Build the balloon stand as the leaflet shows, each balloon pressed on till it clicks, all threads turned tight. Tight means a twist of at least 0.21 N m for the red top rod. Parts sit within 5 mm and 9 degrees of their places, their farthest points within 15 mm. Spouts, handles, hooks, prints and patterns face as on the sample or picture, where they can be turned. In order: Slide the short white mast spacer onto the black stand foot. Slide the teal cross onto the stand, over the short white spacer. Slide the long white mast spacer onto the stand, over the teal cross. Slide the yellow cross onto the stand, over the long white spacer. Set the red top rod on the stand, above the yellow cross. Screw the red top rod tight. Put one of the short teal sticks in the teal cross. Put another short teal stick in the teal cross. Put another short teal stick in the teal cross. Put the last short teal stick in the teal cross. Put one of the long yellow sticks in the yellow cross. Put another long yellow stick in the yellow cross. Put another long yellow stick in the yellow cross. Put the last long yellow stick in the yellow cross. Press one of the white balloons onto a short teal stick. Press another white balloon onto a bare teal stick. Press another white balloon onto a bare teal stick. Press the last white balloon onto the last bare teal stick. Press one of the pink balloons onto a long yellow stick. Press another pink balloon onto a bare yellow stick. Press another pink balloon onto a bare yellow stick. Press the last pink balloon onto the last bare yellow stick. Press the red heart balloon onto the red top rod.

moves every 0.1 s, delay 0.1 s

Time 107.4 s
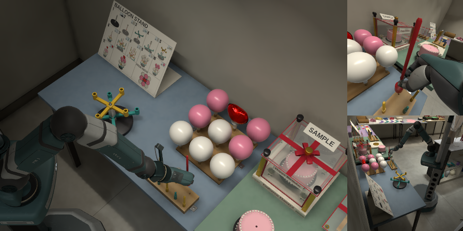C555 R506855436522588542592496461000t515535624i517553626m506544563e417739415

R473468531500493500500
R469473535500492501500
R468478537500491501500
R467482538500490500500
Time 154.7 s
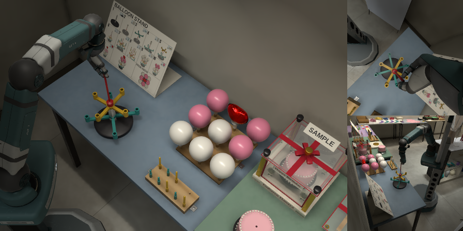C555 R426815523550580467434560544005t513532623i516560624m507545562e384735453

R497500494499445500500
R499500493499445500500
R501500493500445500500
R502500494500445500500t500502500
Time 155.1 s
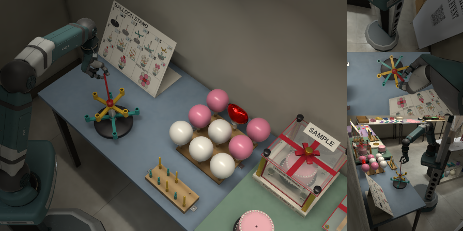C555 R426815523559580514422560482005t513532623i516560624m507545562e381731447

R503500494499445500500
R503500495499449500500
R502500497500468500500i500499500
R501500499500488500500
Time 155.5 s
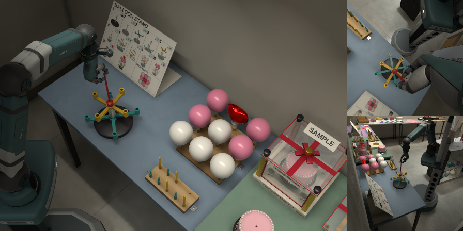C555 R426815522537580548451560437005t513532624i516560624m507545562e380728442

hold
hold
R500500500500501500500t502502500i500501500m499499512
R499500500500503500500t502505499i500497499m499499510
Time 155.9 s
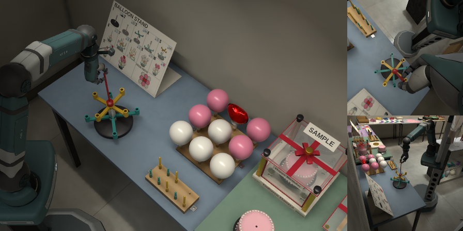C555 R426815522536580548452560436004t513532624i516560625m507544565e380728442

R499500500500506500500t502509498i501493498m500500504
R499500500500510500500t501510498i501492498m500500497
R498500501500517500500t501509497
R498500502500525500500t501510497i501493498m500500497
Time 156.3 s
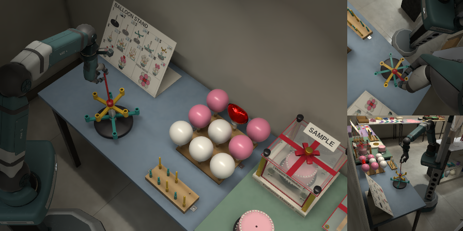C555 R426815522543580542443560444002t514534624i516558624m506543569e380729443

R498500503500539500500i501493498m500500497
R497500505500551500500t502512496i501492497m500500497
R498501507501556500500i501491497m500500497
R499500507501557499500t505513496
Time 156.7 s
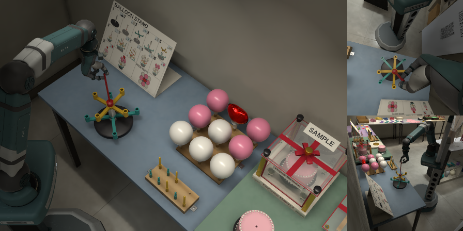C555 R426815523560580505420560493001t512534623i516557624m506543565e382732448

R501500506501557500500t505514496i501490497m500501498
R503501506500558500500
R504501505500558500500t506514496i501492497m500501499
R505501503501557500500
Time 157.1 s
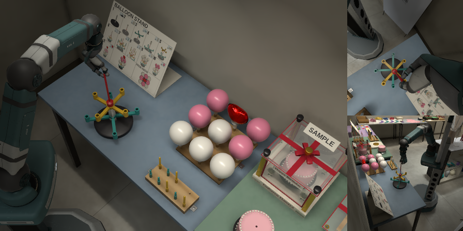C555 R426815524543580458442560555000t510535623i516555624m506545563e385737455

R505500502501557499500
R505500500500558500500t506510498i501495499
R505501499500558500500t507510497i501494498m500500501
R505501498500558500500
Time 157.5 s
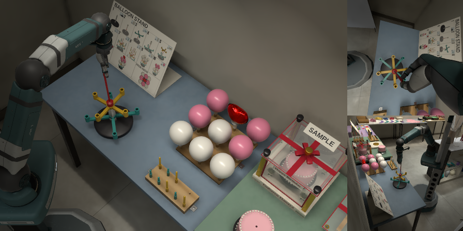C555 R427815524497580440504560580000t508537622i517554623m506545563e389739456

R505501497500558500500t508503500i500499500m500500502
R504501496500557500500i500500501m500499503
R502501495500557499500
R501501494500557499500i500499500m500500503
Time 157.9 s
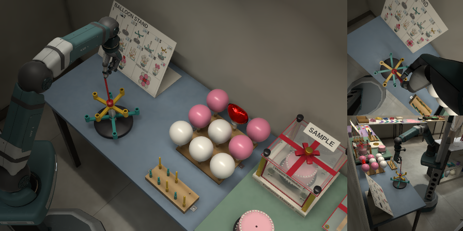C555 R428815524453580462562561550000t508539622i517555624m507544566e391737452

R500501494500558500500t507503500i500498499m500500502
R499501495500554500500m500500502
R498502498500534500500
hold
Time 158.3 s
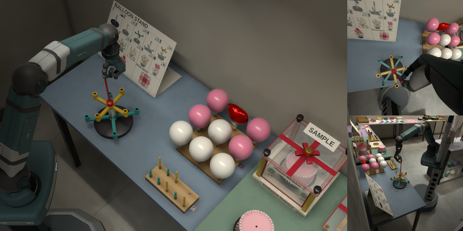C555 R428815522440580502580560497000t509542621i517554624m507544568e389733447

R498502503500502500500t507500501
hold
hold
R500500501500500500500
hold
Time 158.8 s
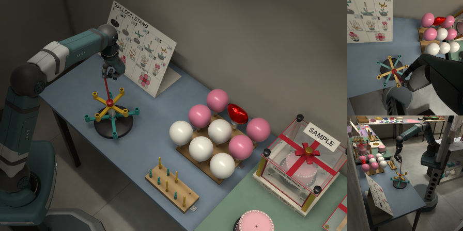C555 R428815522440580504580560495000t508542622i517554624m507544568e389733447

R499501502
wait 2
Rt507496502i500502501m500500501
Rt507487503i499511502m500500502
Rt507479503i499518502m500501503
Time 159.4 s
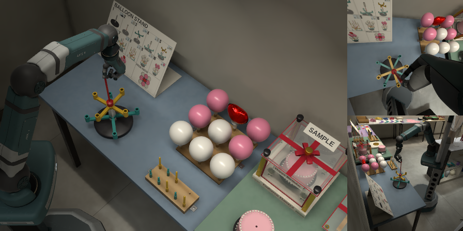C555 R428815522440580504580560495000t508540622i516557625m507544569e389733447

Rt507479502i499517500m500501503
Rt507481501i499510500m500500502
Rt503492500m500500502
Rt501498500m500499502
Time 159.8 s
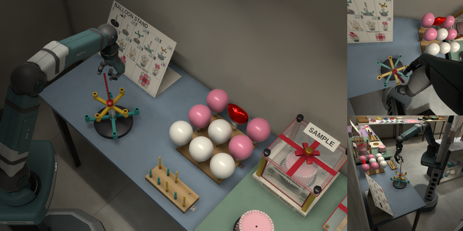C555 R428815523440580504580560495026t516518624i515574625m507544573e389733447

R500499499t499502500
R499494500
R498488501500499500500
R499480500502498499500
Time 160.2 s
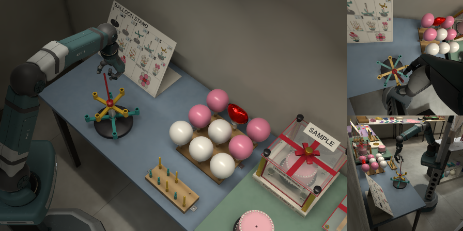C555 R428813523440580503580560495024t515519624i515574626m507544574e388733447

R499475499505496497500
R499480498509492493500
R498490498513488490500
R497497498517484486500
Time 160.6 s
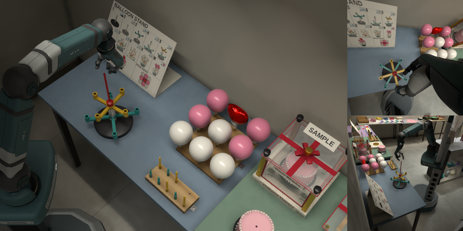C555 R428805523447584507585552512024t515520624i515574626m507544574e384728439

R497499498519482482500
R497499497520482479500
R496499497518483478500
R497504498515486481500
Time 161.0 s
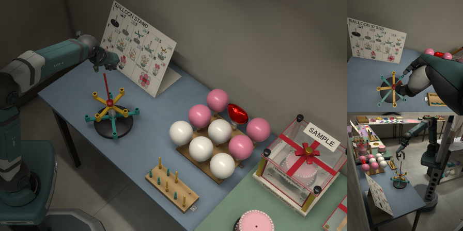C555 R427805522470593521587518545024t515520624i515574626m507544574e374722425

R498510499511490485500
R499523499506495491500
R499536500503498496500
R500546500
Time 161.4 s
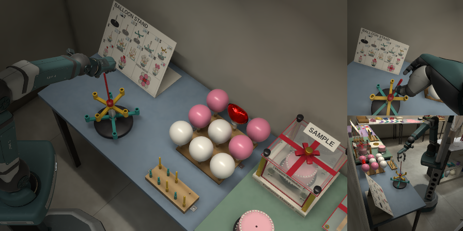C555 R427815522481594529584500555024t515520624i515574626m507544574e374722425

R500550500
R500551500
R500551500
R501550500
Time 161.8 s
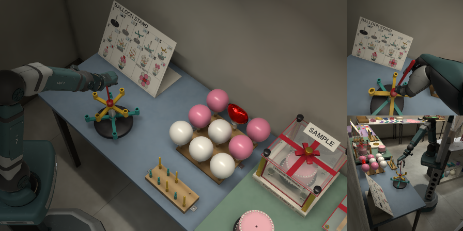C555 R427837522481594529584500555024t515520624i515574626m507544574e381726436

R500548499
R500540499
R500531499500500500500
R500523499
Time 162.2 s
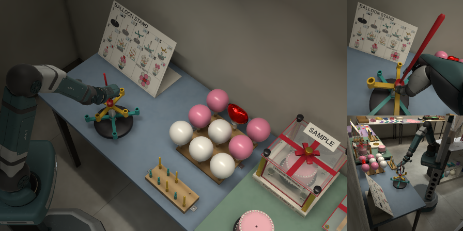C555 R427854522481594529584500555024t515520624i515574626m507544574e388733447

R501518500
R501511500
hold
hold
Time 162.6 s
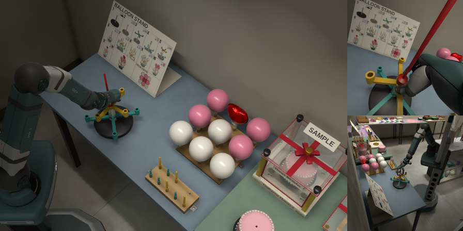C555 R427859522481594529584500555024t515520624i515574626m507544574e390736450

hold
Rt500503500i500496500
Rt500512500i500488500
hold
Rt501506499i501493498
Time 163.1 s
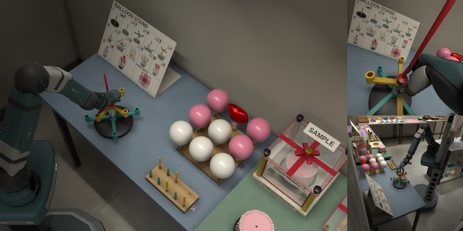C555 R427859522481594529584500555015t515526624i515568626m507544574e390736450

Rt502520493i504478492m500500498
Rt504537483i507463481m500500497
Rt506547474i509454472m500500497
Rt506547473i509454470m500500497
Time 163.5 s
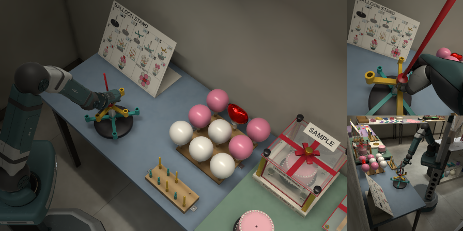C555 R427860522481594528584500555011t516529624i516565625m507544572e390736450

Rt506548472i510452469m500500497
Rt506547473i510452470m500500497
R500499500503503502500t506545475i510454472m500500497
R500499499507508504500t505542477i509456475m500500497
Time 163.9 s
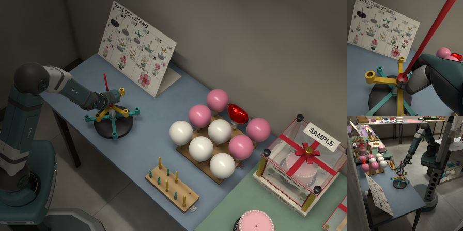C555 R427859522481594529584500554010t515530624i515566625m507544568e390736450

R501500498510512506500t505540480i508459478m500500497
R501500497512513506500t506537482i508461480m500500497
R500500497513512506500t506536483i507462481
R500501497514512505500t507534484i507463482m500501498
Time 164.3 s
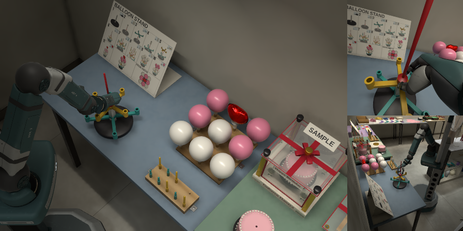C555 R427859522480586546592500540010t513530623i515566625m507544564e391737451

R500501496515511505500t507533485i506464483
R501502497515510504500t507532487i506465484
R501502497516509504500t507531487i506466484
R500502497517509504500i505466484
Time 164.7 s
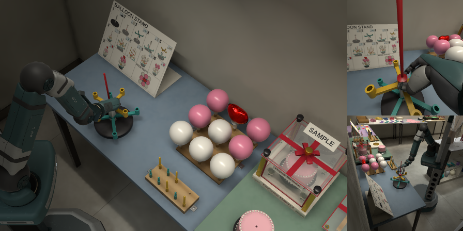C555 R427860522483573566597500525010t513530623i516566625m507545563e394741455

R500503497517508503500t507531487
R500502497517507503500t507532486i506465483
R500502498514505502500t507534485i506463482
Rt507535484i506462481
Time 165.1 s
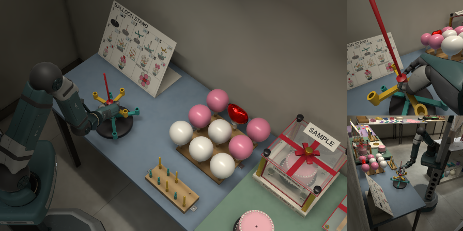C555 R427860522487553584599501515010t514530623i516566625m507545563e398748461

R501500499502501500500t508535484
Ri507463482
hold
R501499499500500500500t504518494i503480493
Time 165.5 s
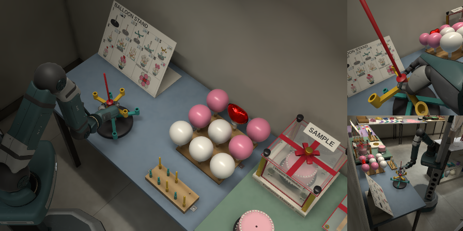C555 R427860522488550586599500514010t514530623i515565625m507545563e399749462

R501499499499500500500t499500500i501500500
R501499501493498499500t500498500i500502500
R501497502483494497500t500497500i500504500
R501496503477490495500t501494500i500507500m500499503
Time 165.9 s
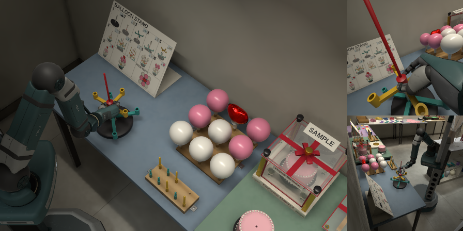C555 R427860522486560578598500518015t514526624i516568625m507545563e396744459

R501496503476488494500t501493500m500499506
R500497503477486494500t501495500i499502500
R500497503478485493500t500499501m499500506
R500497503480483492500t500501501m499500506
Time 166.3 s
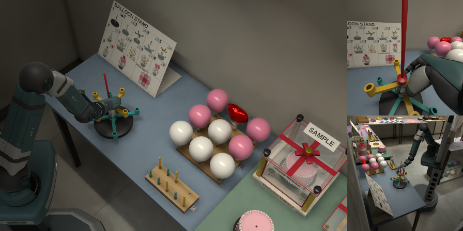C555 R427860522480584550593500537023t515520624i515573625m507544569e392737452

R500497503482482491500
R500498503486485493500
hold
R500500500498498499500
